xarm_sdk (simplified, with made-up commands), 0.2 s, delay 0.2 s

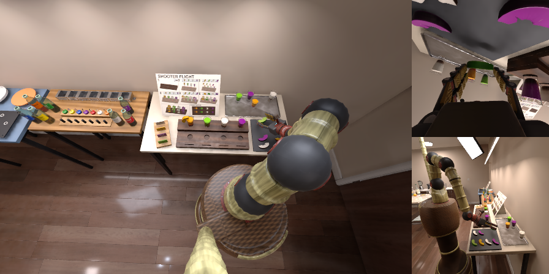R 434 -419 84, 80 -3 -61, -15 96 -23, 69. Camera 33 159 1019, 41 -16 -90, -37 -93 0
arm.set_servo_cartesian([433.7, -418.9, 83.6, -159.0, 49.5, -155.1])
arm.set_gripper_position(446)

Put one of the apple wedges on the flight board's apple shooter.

arm.set_servo_cartesian([448.5, -352.7, 172.3, -134.1, 37.2, -119.7])
arm.set_gripper_position(435)
